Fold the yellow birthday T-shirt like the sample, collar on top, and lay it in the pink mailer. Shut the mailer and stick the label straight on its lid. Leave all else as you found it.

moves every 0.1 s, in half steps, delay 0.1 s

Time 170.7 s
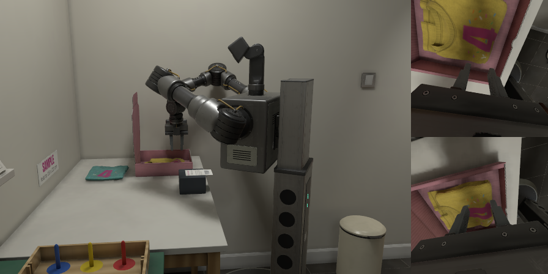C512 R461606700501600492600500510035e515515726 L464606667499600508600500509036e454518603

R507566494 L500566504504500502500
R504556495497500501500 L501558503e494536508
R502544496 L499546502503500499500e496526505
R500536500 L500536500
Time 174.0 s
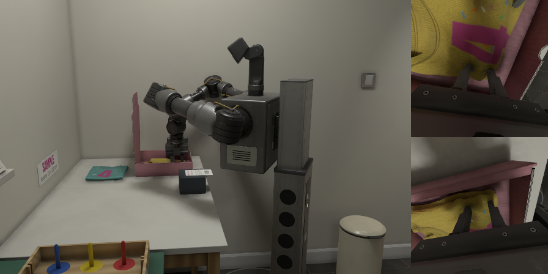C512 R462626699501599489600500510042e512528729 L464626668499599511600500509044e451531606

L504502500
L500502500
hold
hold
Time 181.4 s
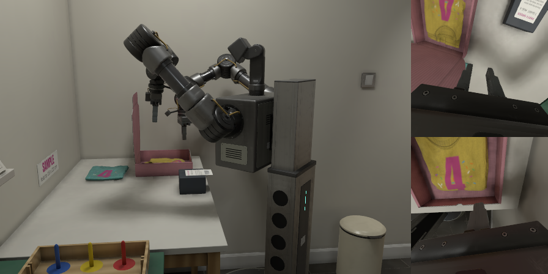C512 R472597700500600500467500594000e529501713 L442558627488599510508511401030e446479557

R508508497500466500500 L475484497509536515500e492504468
R506506496500466500500 L475482497509536515500e489506466
R506506496500466500500 L475482497509536515500e492508464
R506504496500466500500 L477482496509538515500
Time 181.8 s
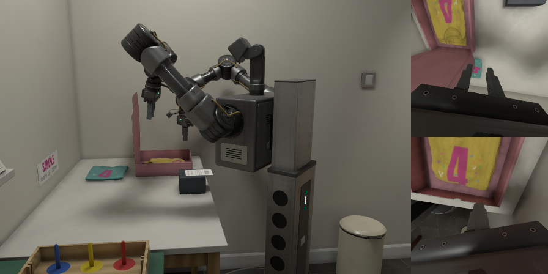C512 R473598700500600500446500584000e529501714 L437554627482596520481516403030e444480551

R508506497500466500500 L479482497509538515500
R507506499500468500500e503506508 L478482499509538515500
R508506497500468500500e502514514 L477482498509536515500
R508506497500466500500 L477482498507536514500
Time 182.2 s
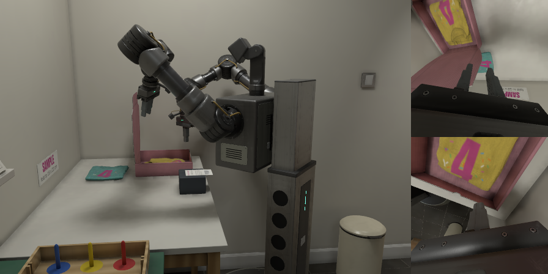C512 R474599699500600500428500570000e529502715 L433551626479593531455518413030e443482543

R508506497500466500500 L478480499507538514500
R508506497500466500500 L479480497509538515500
R508506497500466500500 L477482496509536515500
R506506496500466500500 L479482497509538515500
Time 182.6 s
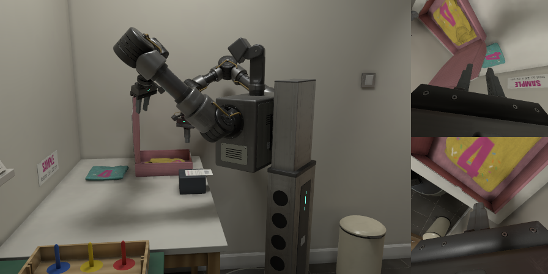C512 R476600699500600500415500553000e530502716 L429547626479589540435517426030e442484537

R506506496500466500500 L478482499509538515500e494518460
R507506499500466500500 L478482499509538515500
R508504497500466500500e502504505 L481482498509536515500
R508506497500468500500e503512512 L482480496509538515500
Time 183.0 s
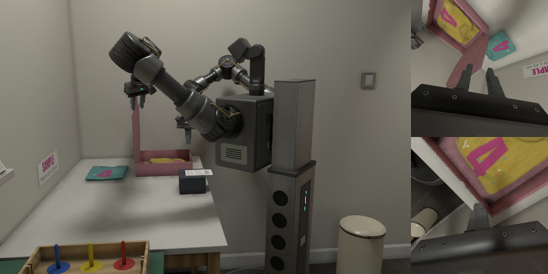C512 R477602698500600500405500531000e530502715 L425544625482585550416513447030e440488529

R508506497500466500500 L481480498509538515500
R508506497500466500500 L481480498509538515500
R508506497500466500500 L482482496509536515500
R508506497500468500500 L482482496509536515500
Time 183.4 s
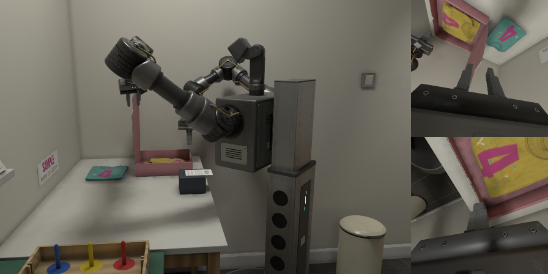C512 R479603697500600500400500505000e531503717 L420540625488579560404505474030e438494521

R507508499500468500500 L481486498508534512500
R503514499500480500500 L487502509505524509500
R501520498500492500500 L494520519
R500524500 L498530528
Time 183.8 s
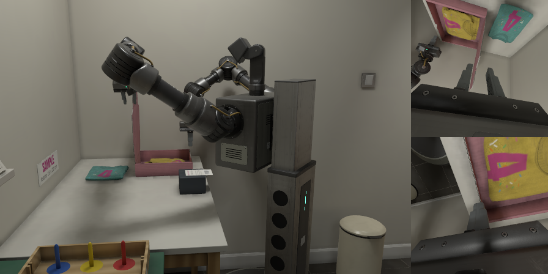C512 R479605697500600500400500491000e530504717 L418540626494576564400500491030e436498520

R502526501 L498532528
R500524500 L498532528
R500522500e493526510 L498530523e491502520
R500514500 L500518515
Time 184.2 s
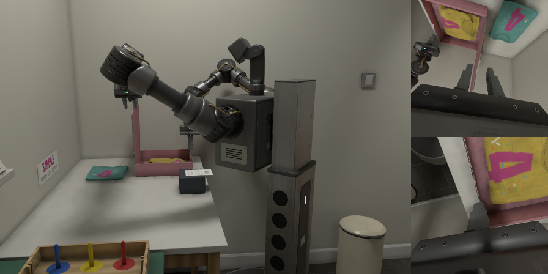C512 R479610697500600500400500491000e529508718 L417546631494577564400500491030e433499525

L499506506
hold
hold
hold
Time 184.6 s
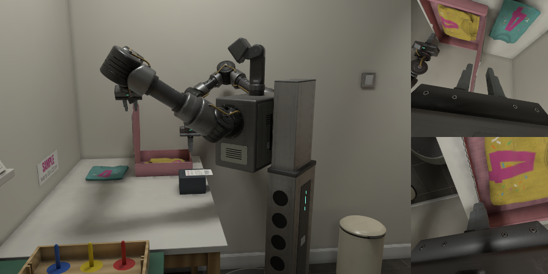C512 R480611697500600500400500491000e528509719 L417547632494576564400500491030e433499525

R500504500 L499510508
R499506502 L499520517
R499506502 L498526523
R500506500 L498526523
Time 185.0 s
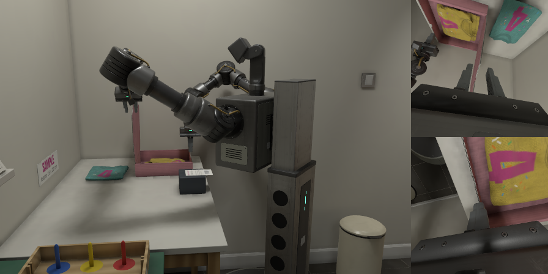C512 R479612697500600500400500491000e528509719 L417550635494577564400500490030e432499528

R500506500 L498526523
R500506500 L499526522
R498506499 L499526522
R498506499 L499524522
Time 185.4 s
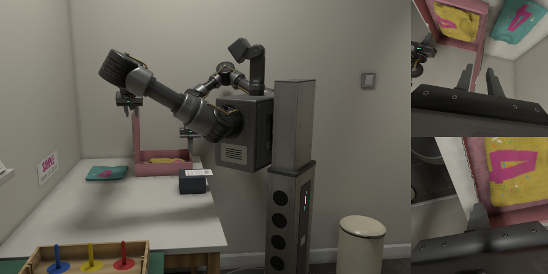C512 R479613697500600500400500491000e528510719 L417555639494577564400500491030e430501531

R500504500 L499516513
L500506504
hold
hold
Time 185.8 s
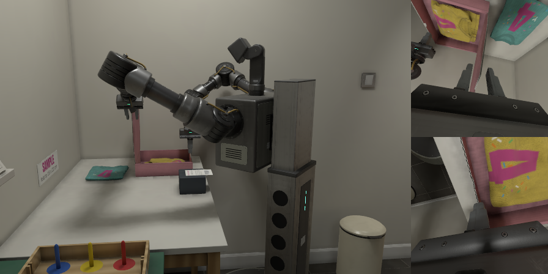C512 R479614697500600500400500491000e527511719 L416558641494577564400500490030e429502534

hold
L500500500500500500478
hold
hold
hold
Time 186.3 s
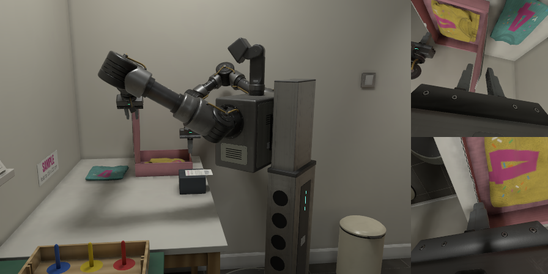C512 R479614697500600500400500491000e528511719 L416558641494576564400500490022e429502534

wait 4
R500502500
R500504500
hold
hold
L510500502498496504500
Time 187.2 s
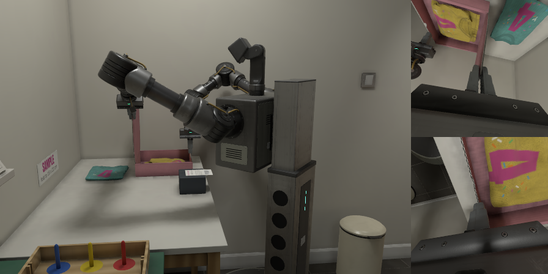C512 R479614697500600500400500491000e527511719 L416557641494576564400500490006e429502534

L521500503496490509500
L527500503495488511500
L527502503497488512500
L525502503497488512500
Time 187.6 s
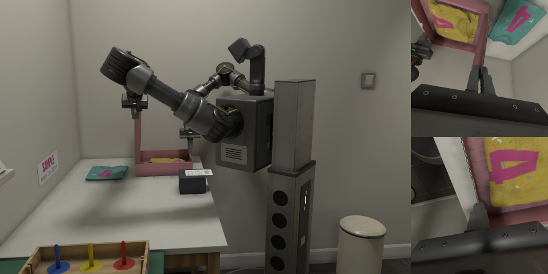C512 R479614697500600500400500491000e527511719 L420558641485577562401494484006e430499536

L525504503497488512500
L526504505497488512500e521464531
L526504505497488512500
L527504503497488512500
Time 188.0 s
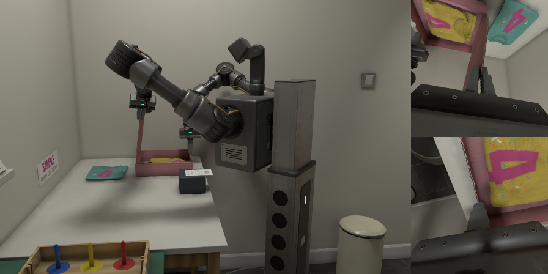C512 R479614697500600500400500491000e527511719 L425558642474577559404485476006e433493541

L527504503498486510500
R500504500 L523504504500482509500
L520504505501476507500
L519506506500474504500
